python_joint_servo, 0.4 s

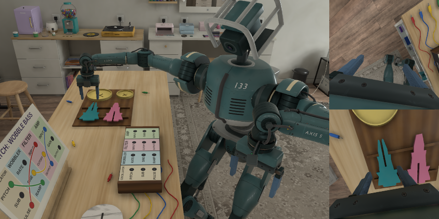R joints 115 99 -112 63 -94 90 97, 261 -730 103, 1 -1 -100, -74 67 -1, 70. L joints 109 64 -90 118 105 -101 56, 377 268 234, 0 0 -100, 0 -100 0, 110. Torso joints 296. Base. Camera 979 487 787, -64 -59 -49, -69 73 2
right.servo_j([2.005, 1.725, -1.963, 1.097, -1.649, 1.563, 1.690])
right.gripper.move(0.070)
left.servo_j([1.901, 1.118, -1.574, 2.062, 1.841, -1.760, 0.970])
left.gripper.move(0.110)
torso.move(0.296)
base.move(0.000, 0.000, 0.000)

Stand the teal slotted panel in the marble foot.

right.servo_j([1.992, 1.730, -1.977, 1.095, -1.637, 1.537, 1.703])
